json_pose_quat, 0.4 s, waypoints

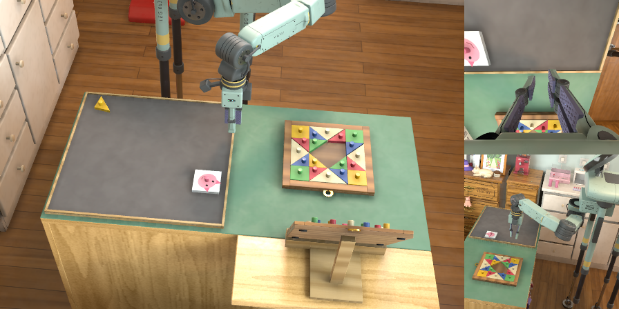R 600 137 818, 1 1 -100, -100 1 -1, 24. Base. Camera 1782 208 2022, -66 -4 -75, -9 100 3
{"arm": {"position": [0.600, 0.137, 0.818], "rotation": [0.006, -0.703, 0.711, 0.002], "gripper": 0.024}, "base": [0.000, 0.000, 0.000]}

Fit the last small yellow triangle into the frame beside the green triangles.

{"arm": {"position": [0.568, -0.006, 0.818], "rotation": [0.000, -0.584, 0.812, 0.000]}}
